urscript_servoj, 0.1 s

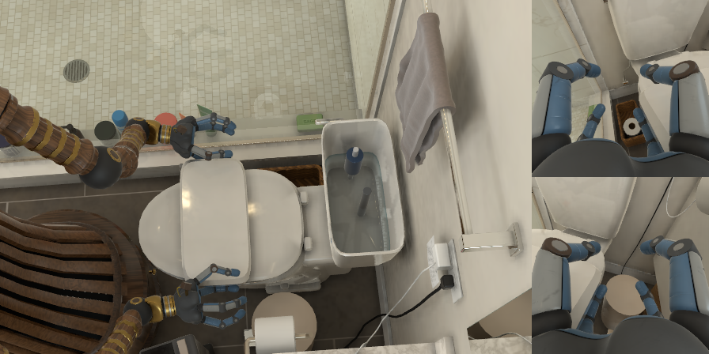R joints 49 33 -140 67 -72 -66 -102, 613 -89 78, 97 15 -16, 4 -84 -53, 100, tips 0 -60 179, 60 0 179, 0 60 179, -65 10 178. L joints -23 36 137 64 40 -89 -15, 608 388 77, 97 -15 -17, -3 -84 54, 100, tips 0 60 179, 59 0 179, 0 -59 179, -65 -11 178. Torso joints 306. Camera 759 -476 1985, -2 36 -93, 100 -6 -5
servoj([0.8482, 0.5689, -2.4356, 1.1750, -1.2519, -1.1528, -1.7839]) # right
rq_move(125) # right
set_thumb([0.000, -0.060, 0.179]) # right
set_index([0.060, 0.000, 0.179]) # right
set_middle([0.000, 0.060, 0.179]) # right
set_ring([-0.065, 0.010, 0.178]) # right
servoj([-0.3993, 0.6249, 2.3837, 1.1156, 0.6973, -1.5565, -0.2676]) # left
rq_move(125) # left
set_thumb([0.000, 0.060, 0.179]) # left
set_index([0.059, 0.000, 0.179]) # left
set_middle([0.000, -0.059, 0.179]) # left
set_ring([-0.065, -0.011, 0.178]) # left
set_torso([0.306])

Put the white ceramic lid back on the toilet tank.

servoj([0.9155, 0.6183, -2.4501, 1.3538, -1.1825, -1.1693, -1.8766]) # right
set_thumb([0.000, -0.059, 0.179]) # right
set_ring([-0.060, -0.003, 0.178]) # right
servoj([-0.4712, 0.7302, 2.4534, 1.3087, 0.6746, -1.6061, -0.1682]) # left
set_ring([-0.061, 0.004, 0.179]) # left
